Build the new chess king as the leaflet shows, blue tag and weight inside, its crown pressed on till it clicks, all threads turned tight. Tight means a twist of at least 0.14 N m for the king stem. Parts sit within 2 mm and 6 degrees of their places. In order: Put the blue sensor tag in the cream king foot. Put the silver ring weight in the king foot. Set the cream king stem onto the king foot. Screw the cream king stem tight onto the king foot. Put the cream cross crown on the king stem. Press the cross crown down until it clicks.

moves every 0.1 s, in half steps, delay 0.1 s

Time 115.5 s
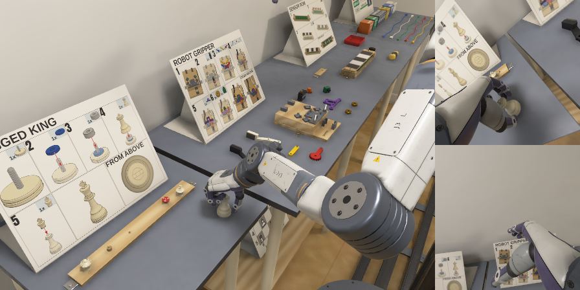C534 R532558523431566469448485584096t515488623i521606624m504606625r487607622l472604602e640545570 L509673433500600500586500448043t515482624i524425625m506424626r490460566l479461559e553595346

L498502502500500500500
hold
L500502500
hold
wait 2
L500500498t500492500i500507500m500509499
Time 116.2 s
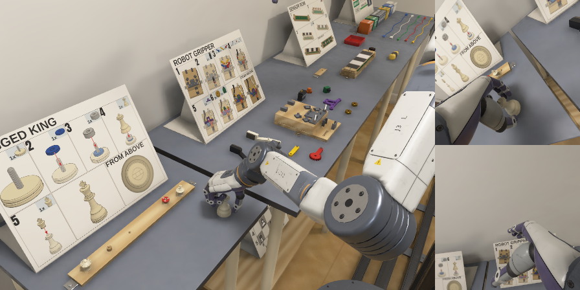C534 R532558523431566469448485584096t515488623i521606624m504606625r487607622l472604602e640545570 L509673433500600500587500451043t515482624i524425625m506424626r490460566l479461559e554596346

L502500496t500488500i500511500m500513499
Lt500489500i500511500m500512499
Lt500497500i500501500m500501500
Lt501488497i499504499m499505498r500500498l500500498
L500500500t502476491i499509497m499510495r500500497
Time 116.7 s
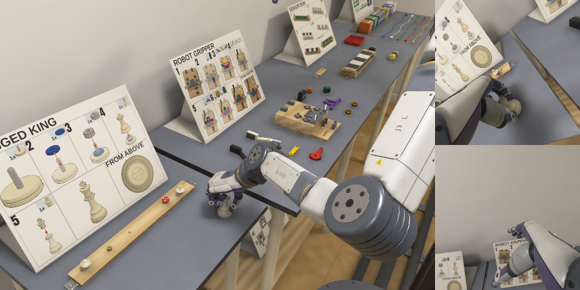C534 R532558523431566469448485584096t515488623i521606624m504606625r487607622l472604602e640545570 L509673433500600500587500451024t515473625i524434625m506434625r490460566l479461559e554596346

Lt503471488i498514495m499515493l501500497
L500502500500502500500r500500497
L502510500500508500500t501481494i498512497m500515495r500500497l501499497
L504518498500516500500t500488497i499507499m500512496
L505524495500522498500t500493498i500504499m501509497r500500497l500500498
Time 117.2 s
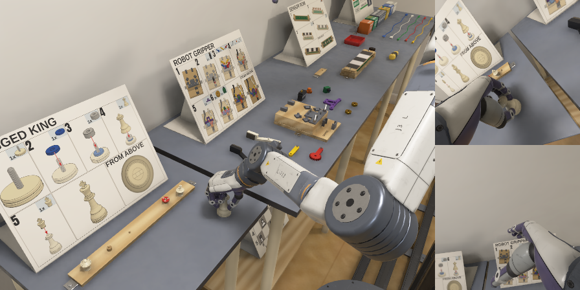C534 R532558523431566469448485584096t515488623i521606624m504606625r487607622l472604602e640545570 L509673433499600500585501448018t516468623i523436624m505435625r490460561l479460555e554595345

L505532493498528498500t499498500i500501500m501505498r500499499l500499499
L507538491498530496500t499497499m501503499
L509542491498534496500r500499501l500500501
L509536491498552496500t499492498m500505499r500499502l500501502
L509532491498566496500t499489498i499506499
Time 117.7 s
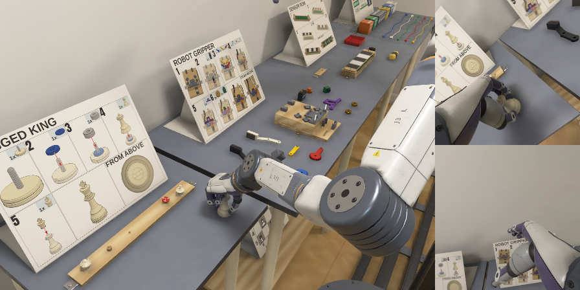C534 R533558523431566469448485584096t515488623i521606624m504606625r487607622l472604602e640545570 L509675433498600501570502428027t516475624i524433625m506433624r490459560l479460554e548588344

L507530487498562496500
L505530487498546496500
R492502501 L505532487496538496500
L507532487496536496500e454466534
L506532485496534496500e458470535
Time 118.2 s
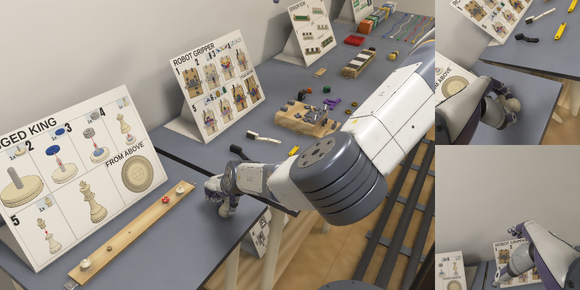C534 R533558523431566469448485584096t515488623i521606624m504606625r487607622l472604602e640545570 L509675433499600501532502405027t518476624i524432626m505434624r490459562l479460556e535575349

L506532485496530496500e468480532
L506532485494526499500e482494522
L506532485494526499500e499514512
L506532485496526496500
L507532487496526496500
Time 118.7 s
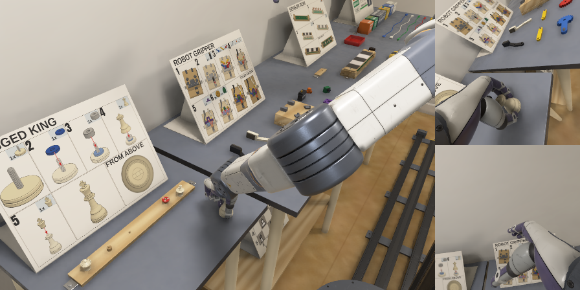C534 R533557523431565469448485584096t515488623i521606624m504606625r487607622l472604602e640545570 L509675432498600502510502401028t519476625i524432626m505435623r490459562l479460556e531573352

L507532487496526496500
L507532487496522496500e513532505
L507532487496514496500
hold
hold
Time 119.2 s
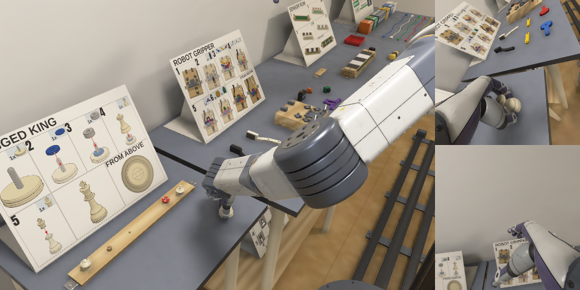C534 R533558523431565469448485584096t515488623i521606624m504606625r487607622l472604602e640545570 L509676432499600502495502400028t519476625i524432626m505435623r490459562l479460556e533576351

hold
L505524491496492496500t498493499i500504500m500502501
L504516496496484496500t500499500i500501500m500501500
L502508498496484498500t500502500i500498500m500498500
L498502500498490498500t501504500i500496500m500496500
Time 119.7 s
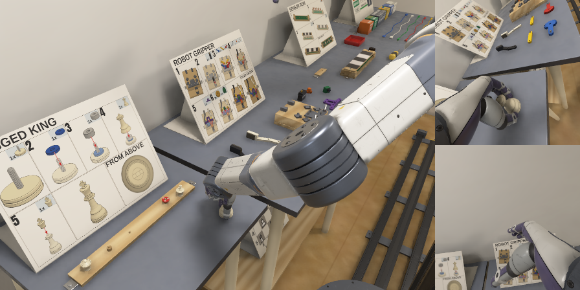C534 R532558523431566469448485584096t515488623i521606624m504606625r487607622l472604602e640545570 L509675432499600501503501400030t518478625i524431626m505435623r490459562l479460556e532574351

Lt500505499i500492499m500492501r500500501l500500501
Lt498505499i500493499m501490502r500500502l500500502
L502498500498500500500t497502500i500496499m501489503
Lt497500500i500500501m501489503r500500502l500500502
Li500502500m501491503
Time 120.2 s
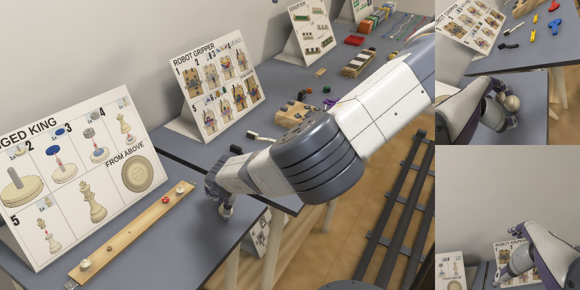C534 R532557523431566469448485584096t515488623i521606624m504606625r487607622l472604602e640545570 L509675432500600500505500400044t516483624i524422625m506426624r490459564l478460558e532573351

L498500502t499499500m501492503r500501502
Lm500499501l501500501
Lm500505499
hold
L502496502
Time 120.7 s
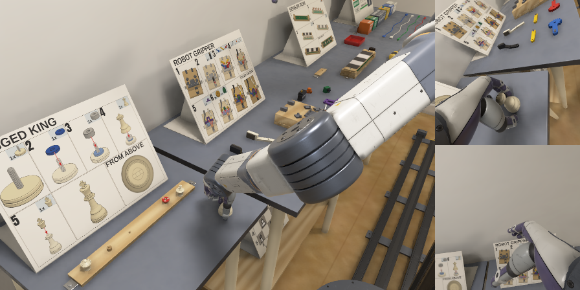C534 R532558523431566469448485584096t515488623i521606624m504606625r487607622l472604602e640545570 L509675432500600500505500400043t515482624i524425625m507423626r490460566l479461559e532573351

L507488505
L507488505500492500500
L504492502500480500500
L502498500500470500500e505498491
L502498502502466500500
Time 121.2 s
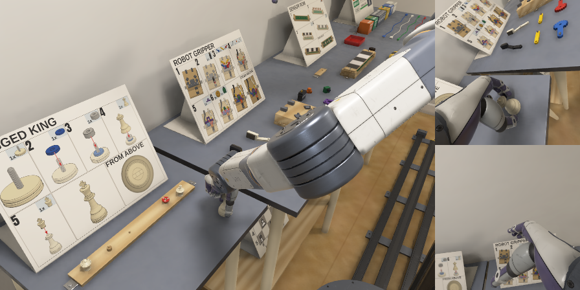C534 R532558523431566469448485584096t515488623i521606624m504606625r487607622l472604602e640545570 L509673433500600500516500401043t515482624i524425625m507424625r490460566l479460559e531571350

L502500502502464500500
L500500500500464500500
L500500500500456500500
L500500500500442500500
L498500500500430500500
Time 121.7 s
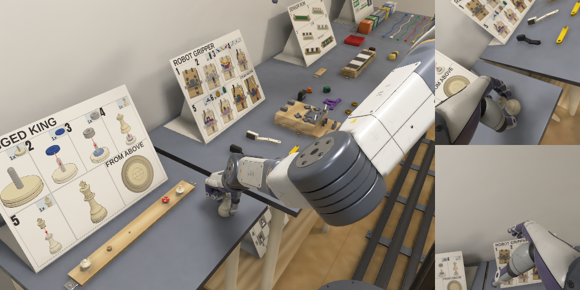C534 R532558523431566469448485584096t515488623i521606624m504606625r487607622l472604602e640545570 L510673433501600500550500414043t515482624i524425625m507424625r490460566l479460559e541580345

L498500500500416502500
L498500500500404502500e574592515
L500502500500424502500
L500504500
L498506502498492500500
